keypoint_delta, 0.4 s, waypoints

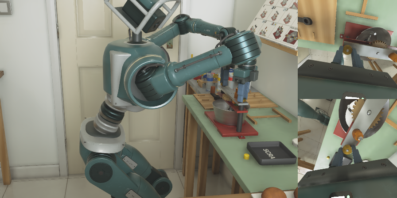R 368 423 1245, 0 100 1, 65 0 76, 27. L 339 420 1453, 0 100 0, 8 0 -100, 27. Base. Camera 579, 0 33 94, 100 -1 0

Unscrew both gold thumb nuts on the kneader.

R500502498535500517466500485 L501502500512500537487500465 B500500500
